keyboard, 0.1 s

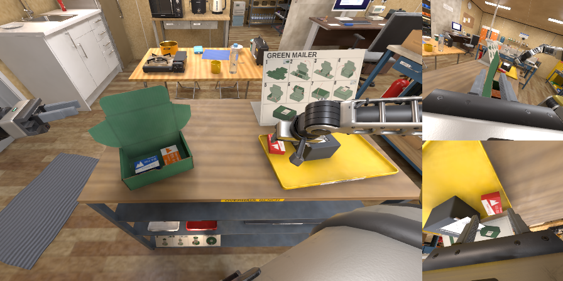R 246 399 374, 7 87 50, -99 0 13, 63. L -367 258 360, 91 0 41, 40 -10 -91, 30. Base. Head -24 47. Camera 1337, 0 73 68, 100 0 0

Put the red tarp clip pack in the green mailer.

-
